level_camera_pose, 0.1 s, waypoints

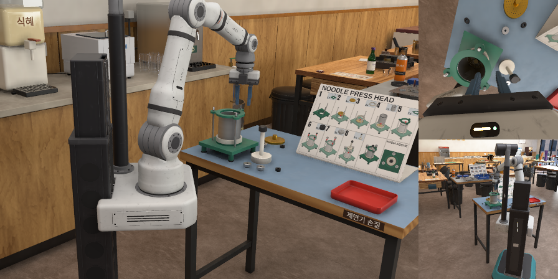R 142 443 1792, 0 100 0, 98 0 -21, 34. Base. Camera 656, 1 32 95, 100 -3 0
R536611698500600500598500479034 B500500500

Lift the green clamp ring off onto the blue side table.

R536613698500600499598500479033
